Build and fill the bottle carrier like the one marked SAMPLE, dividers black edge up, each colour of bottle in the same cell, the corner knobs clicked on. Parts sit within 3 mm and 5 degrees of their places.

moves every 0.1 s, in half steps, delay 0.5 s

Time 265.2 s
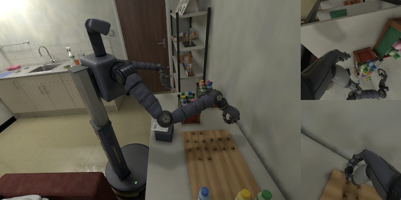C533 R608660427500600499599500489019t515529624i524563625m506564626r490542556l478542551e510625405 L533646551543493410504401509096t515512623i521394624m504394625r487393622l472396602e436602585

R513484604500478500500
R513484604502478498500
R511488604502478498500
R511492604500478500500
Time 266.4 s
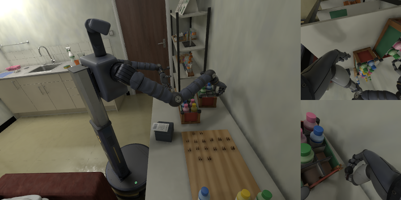C533 R616654492500600499593500536019t515529624i524563625m506564626r490542556l478542551e527620440 L533646551543493410504401509096t515512623i521394624m504394625r487393622l472396602e436602585

R500504502
R500508502
R500512502
R500514500
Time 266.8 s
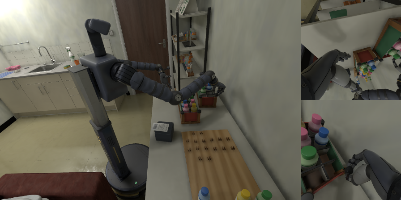C533 R616656495500600500592500538019t515529624i524563625m506564626r490542556l478542551e527620443 L533646551543493410504401509096t515512623i521394624m504394625r487393622l472396602e436602585

R500510500
R500506500
hold
hold
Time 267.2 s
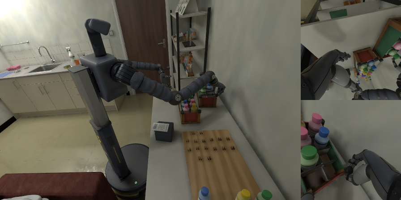C533 R616658495500600500593500538019t515529624i524563625m506564626r490542556l478542551e527620443 L533646551543493410504401509096t515512623i521394624m504394625r487393622l472396602e436602585

Rt501511497i499495499m500494498r500501500
Rt500504499i500498499m500498499
Rt500499500i500501500m500501500r500499500
Rt500498500i500502500m500502500r500499500
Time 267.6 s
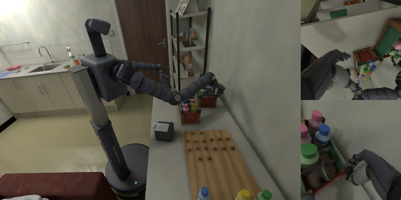C533 R616659495500600500593500538019t515529624i524563625m506563626r490542556l478542551e526620444 L533646551543493410504401509096t515512623i521394624m504394625r487393622l472396602e436602585

Rt500497500i500504500m500503500
Rt500496500i500504500m500504500
Rt500496500i500505500m500505500r500500503l500499503
Rt501498500r500499504
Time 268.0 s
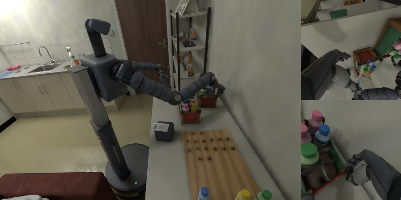C533 R616659495500600500593500538020t515528624i524563625m506564626r490543556l478542551e526620444 L533646551543493410504401509096t515512623i521394624m504394625r487393622l472396602e436602585

Rr500499507l501498506
Rl501499503
R500498500r500499504l500500502
R498490500r500500502l500500502
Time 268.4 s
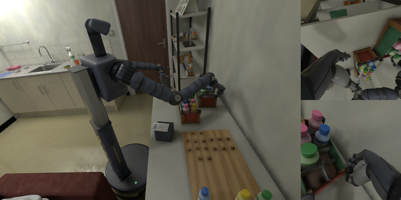C533 R616660495500600500593500538028t514524624i524567625m506568626r490542556l478542551e526620444 L533646551543493410504401509096t515512623i521394624m504394625r487393622l472396602e436602585

R496482497498500498500r500500502
R498476498r500500502
R500476500500500500500l500500502
R511484506
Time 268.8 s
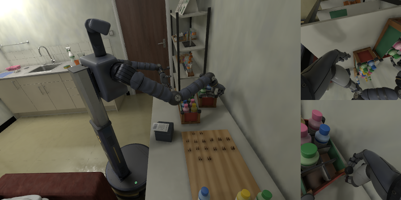C533 R616660495500600500593500538032t515523624i524570625m506571626r490540563l478540556e526620444 L533646551543493410504401509096t515512623i521394624m504394625r487393622l472396602e436602585

R521494510
R524500511l501500501
R523504510
R513508506
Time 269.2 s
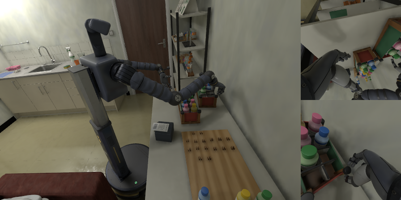C533 R616656495501600500593499538032t515523624i524570625m506571626r490540566l478539558e527620443 L533646551543493410504401509096t515512623i521394624m504394625r487393622l472396602e436602585

R504512501
R498520498
R498528498
R498538500
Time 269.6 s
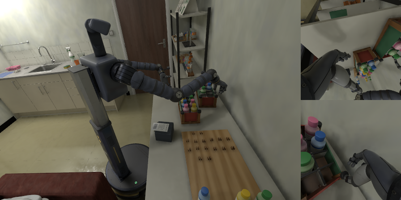C533 R621655497500600500593500538032t515523624i524570625m506571626r490540566l479539560e530615448 L533646551543493410504401509096t515512623i521394624m504394625r487393622l472396602e436602585

R500546498t499501500
R502548498
R500546498
Rt500500501
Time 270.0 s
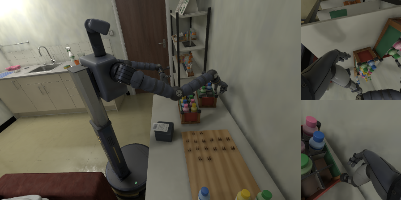C533 R621656497501600500593499538032t516523624i524570625m506571626r490540566l479539560e530615449 L532645551543493410503400509096t515512623i521394624m504394625r487393622l472396602e436601585

hold
R501542496t500500502
R501528496
R501510496t501500502
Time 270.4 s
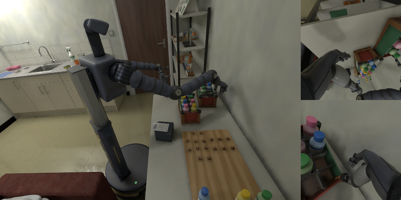C533 R621656498501600501593499538032t515523623i524570625m506571626r490540566l479539560e530614450 L531645551543493410503400509096t515512623i521394624m504394625r487393622l472396602e436602585

R502500498
R500492498t500498501
R489490494
R477490492t500500499
R474498489
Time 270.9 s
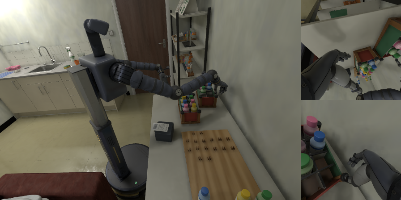C533 R621656497500600500593500538031t515525625i524570625m506571626r490540566l479539560e530615449 L532645551543493410503401509096t515512623i521394624m504394625r487393622l472396602e436602585

R477504490
R487514494
R494522499
R498524502
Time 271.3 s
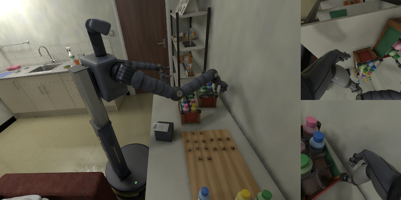C533 R620655497500600500593500538033t515523626i524570625m506571626r490540566l479539560e529617446 L533646551543493410504401509096t515512623i521394624m504394625r487393622l472396602e436602585

R500518502
R500510500
hold
hold
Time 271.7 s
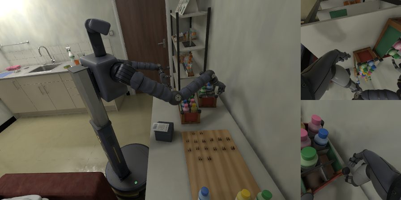C533 R616656495501600500593499538032t515523625i524570625m506571626r490540566l479539560e526620443 L533646551543493410504401509096t515512623i521394624m504394625r487393622l472396602e436602585

hold
Rt500506500i500495500m500494500
hold
Ri500495500m500494500
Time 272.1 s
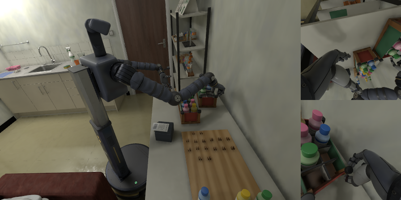C533 R616660495500600500593500538032t515523625i524570625m506571626r490540566l479539560e526621443 L533646551543493410504401509096t515512623i521394624m504394625r487393622l472396602e436602585

Rt499505500i500495500m500499500
Rt500502499i500499499m500498499
Rt500503499i499499500m500497499r500500498l500500499
Ri499499499l500500498
Rr500500497
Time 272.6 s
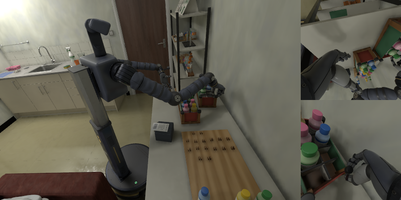C533 R616660495501600500593500538023t516528625i524567626m506566626r490540566l479539560e526621443 L533646551543493410504401509096t515512623i521394624m504394625r487393622l472396602e436602585

Rl500500498
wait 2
R498496500
R498492500
R500488500
R500484500
R498480500
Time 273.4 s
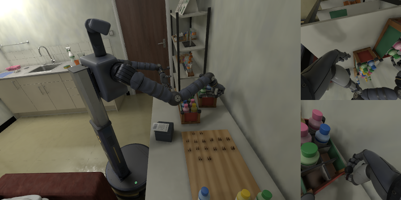C533 R616660495500600500593500538022t515529624i524566625m507566626r490540563l479540557e526621443 L533646551543493410504401509096t515512623i521394624m504394625r487393622l472396602e436602585

R498484500
Ri500499500r500501499
Ri500499500
Rt499503500i500497500m500495500r500500503l500500503
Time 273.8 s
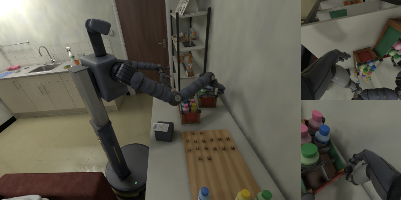C533 R616658495500600500593500538022t515529624i524566625m507566626r490540563l479540557e526621443 L533646551543493410504401509096t515512623i521394624m504394625r487393622l472396602e436602585

Ri500497500
Ri500497500m500495500
Rt500503500i500497500m500495500
Rt500503500i500497500m500495500
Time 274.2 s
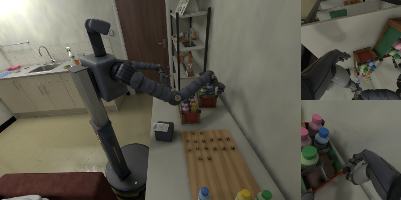C533 R616656495501600500593500538017t516531624i523564625m506563625r490541562l479540557e527620443 L533646551543493410504401509096t515512623i521394624m504394625r487393622l472396602e436602585

Ri500496500m500495500
Rt500503500i500496500m500495500
Rt500503500i500496500
Rt500499500i500500501m500503500
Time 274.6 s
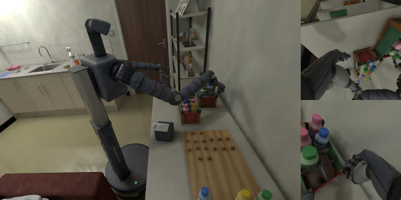C533 R616656495501600500593500538010t515534624i523561625m506557625r490540566l478539560e527620443 L533646551543493410504401509096t515512623i521394624m504394625r487393622l472396602e436602585

R496486487500504500500t500489500i500511500m500518499
R492468468500510500500t500482500i502519500m500526499
R487462441500520500500i500517500m500519500
R479470415500528500500t500490500i500509500m500508500
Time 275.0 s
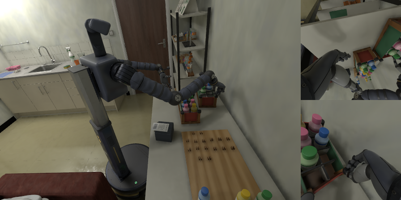C533 R616656495501600500593500538002t515537624i523557625m506552625r490540566l478540560e527620443 L533646551543493410504401509096t515512623i521394624m504394625r487393622l472396602e436602585

R476482400500532500500
R474492398500532502500
R474496398500532502500
R474496398500530500500
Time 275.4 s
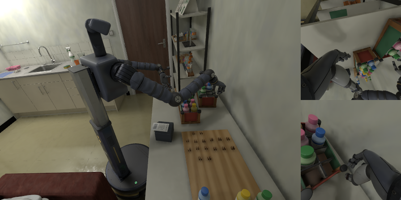C533 R615652490501600500594499533028t515526624i524569625m507571625r490540566l478540560e526620440 L533646551543493410504401510096t515512623i521394624m504394625r487393622l472396602e436602585

R474496398500530500500
R474496398500528502500e469498439
R477496396500528502500
R477496396500526502500
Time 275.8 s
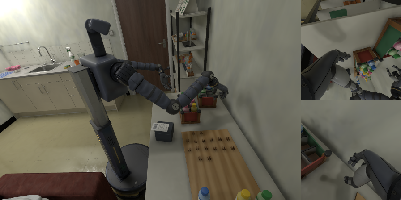C533 R609648466500600500600500506039t515519624i524574625m507574625r490540566l478540560e520625423 L533646551543493410504401509096t515512623i521394624m504394625r487393622l472396602e436602585

R474498400500524500500
R474496398498524500500
R474496398498524502500
R474496398500524502500
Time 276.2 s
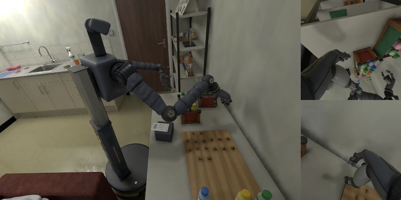C533 R603647443500600500599500484040t515519624i524574625m507574625r490540566l478540560e512625409 L533646551543493410504401509096t515512623i521394624m504394625r487393622l472396602e436601585

R474496398500522500500
R474496398498520500500
R474496398498518502500
R474498398500518502500
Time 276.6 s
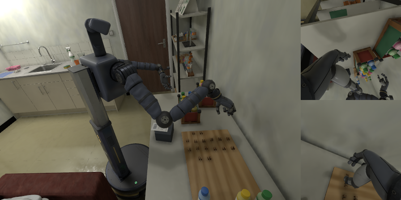C533 R598646423500600500595500468040t515519624i524574625m507574625r490540566l478540560e506626402 L533646551543493410504401509096t515512623i521394624m504394625r487393622l472396602e436601585

R474498400500518500500
R474496400498516500500
R474496398498516500500e480490476
R476496398498514500500e482488476
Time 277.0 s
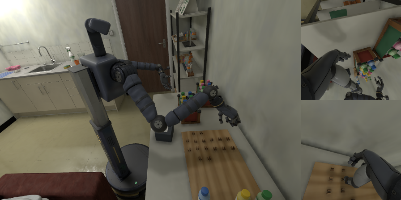C533 R592645397500600500588500452040t515519624i524574625m507574625r490540566l478540560e497626394 L533646551543493410504401509096t515512623i521394624m504394625r487393622l472396602e436601585

R476496398500514500500e486488479
R474496398500512500500
R474496398498512502500
R474496400498510502500
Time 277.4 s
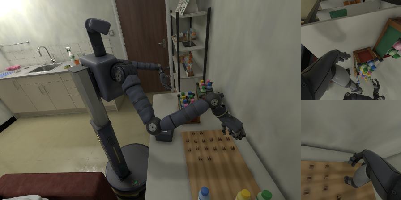C533 R587645375500600500581500441040t515519624i524574625m507574625r490540566l478540560e491625389 L533646551543493410504401509096t515512623i521394624m504394625r487393622l472396602e436601585

R474494400498510500500
R474494398498508500500
R474498398500508500500
R476502400500506500500
